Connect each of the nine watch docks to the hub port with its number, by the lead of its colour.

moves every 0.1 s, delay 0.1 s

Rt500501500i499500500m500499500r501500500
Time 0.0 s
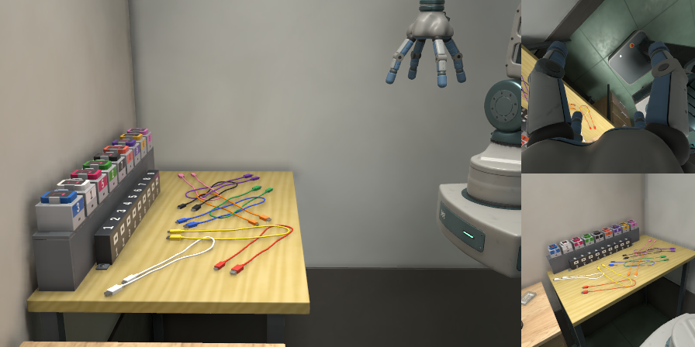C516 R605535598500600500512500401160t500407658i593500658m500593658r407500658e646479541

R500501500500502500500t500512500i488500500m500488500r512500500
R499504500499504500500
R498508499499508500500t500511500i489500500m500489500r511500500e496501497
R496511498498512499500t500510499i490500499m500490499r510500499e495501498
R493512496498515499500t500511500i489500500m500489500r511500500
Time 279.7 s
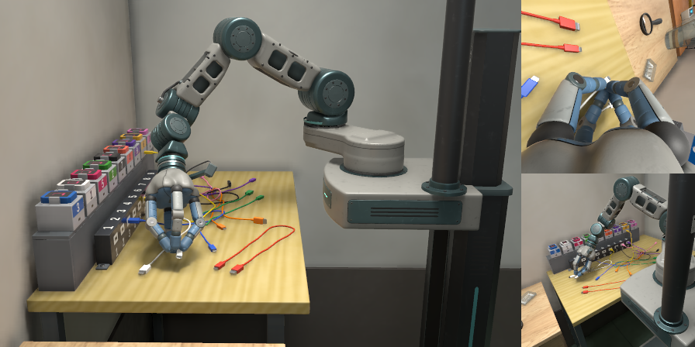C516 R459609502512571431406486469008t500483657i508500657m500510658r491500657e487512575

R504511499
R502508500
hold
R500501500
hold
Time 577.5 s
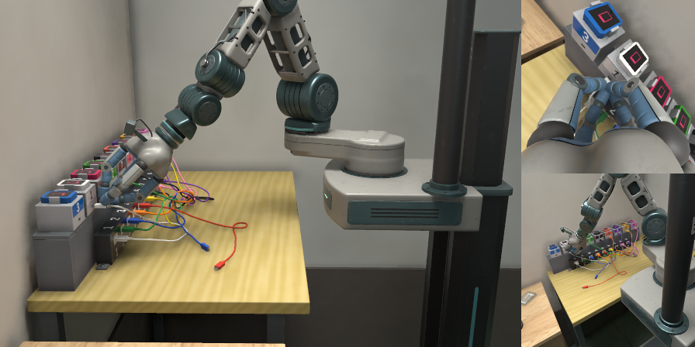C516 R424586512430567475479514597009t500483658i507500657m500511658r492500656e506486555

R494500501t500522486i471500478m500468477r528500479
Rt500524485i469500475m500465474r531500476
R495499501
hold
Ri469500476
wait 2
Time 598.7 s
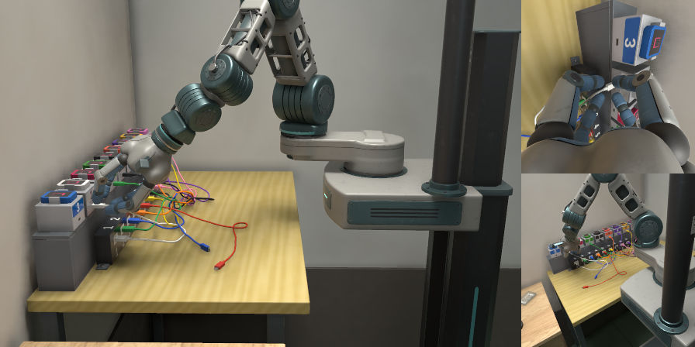C516 R426586507429571501452450572025t500478658i522500658m500522657r477500657e507488537

R515488499
R516488499
R514490499
R510492500
R505496500
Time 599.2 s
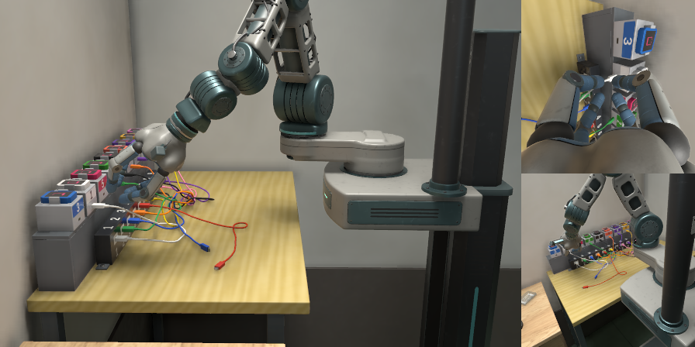C516 R434579507429571501452450572025t500478658i522500658m500522657r477500657e513483542

hold
hold
hold
R503499500500497499500t500505500i495500500m500495500r504500500
R506499499499494499500
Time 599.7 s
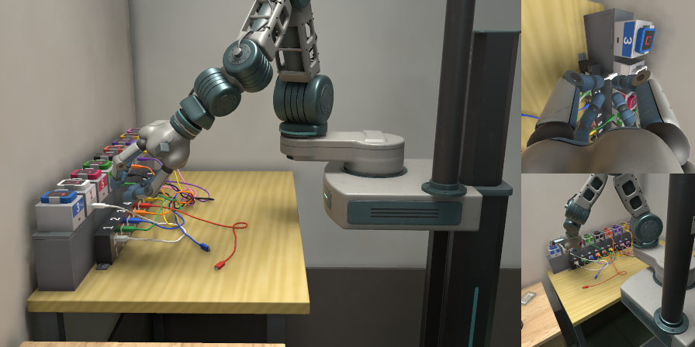C516 R435579507429571501451450572025t500478658i522500658m500522657r477500657e513483542

R509500500498491498500t500505500i494500500m500495500r504500500
R512501500498487497500t500503500i496500500m500496500r505500500
R513502501498484496500t500503498i496500498m500496498r504500498
R513502502497482496500t500507497i490500495m500490495r510500496
R512503503498480496500t500501500i499500500m500499500r501500500
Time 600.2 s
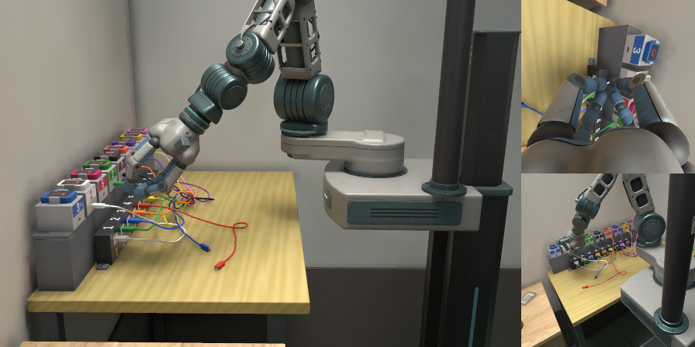C516 R441579507435574482432455558009t500486656i514500656m500514656r485500656e517480555

R512504504498480495500
R511504505498481495500
R511504506498481495500i502500501
R511504507499480495500
R510504507500480495500
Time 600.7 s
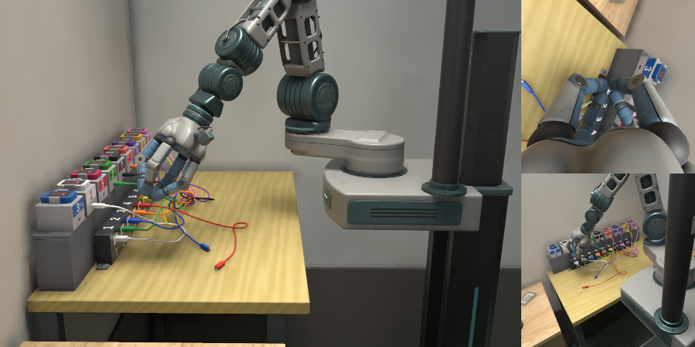C516 R448582509452578460413463531010t500485657i515500657m500515657r485500657e518480569

R509504508500480494500
R510505509500481494500
R510506510500481495500
R510506510501480495500
R509507510501480495500
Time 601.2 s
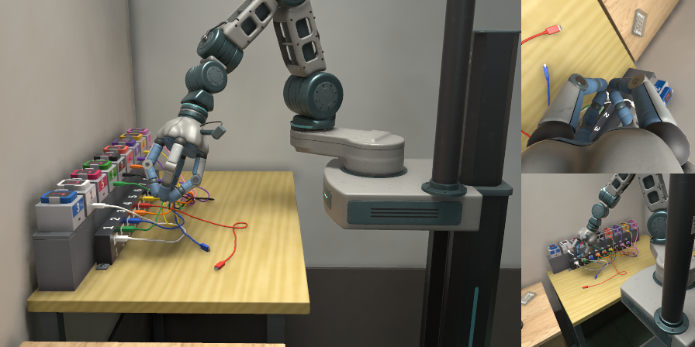C516 R454584513476582448404471498011t500485657i515500657m500515657r485500657e513482576

R509508511501481495500
R508508512502481495500
R508508512503481495500
R508508512503481496500
R508509512503481496500
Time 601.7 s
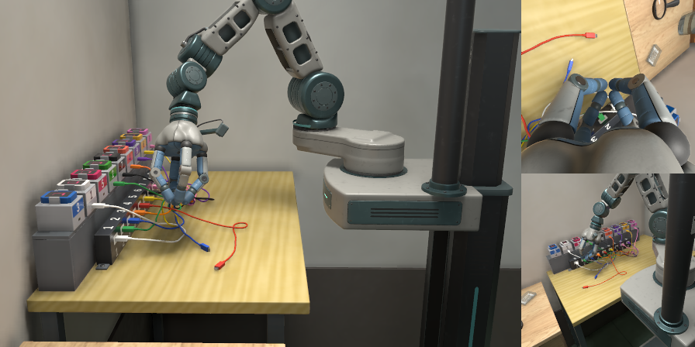C516 R459588520502585447409479464011t500485657i515500657m500515657r485500657e504486578

R507509513503481496500
R506510513503481496500
R505511513504481497500
R504513513504481497500t500497500i502500500m500503500r498500500
R503513512504482498500
